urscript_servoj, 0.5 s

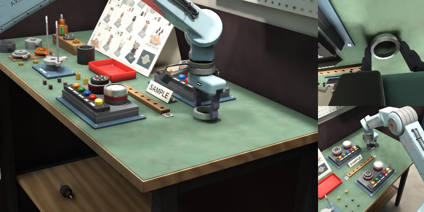R joints 15 53 -1 74 -16 62 -32, 667 -172 22, 0 0 -100, -2 -100 0, 57. Torso joints 502. Camera -102 -1146 496, 52 78 -36, 84 -55 3
servoj([0.2683, 0.9250, -0.0129, 1.2876, -0.2806, 1.0816, -0.5528])
rq_move(54)
set_torso([0.502])

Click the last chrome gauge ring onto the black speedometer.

servoj([0.1944, 0.7401, -0.0158, 1.5290, -0.2599, 1.0143, -0.4635])
rq_move(86)
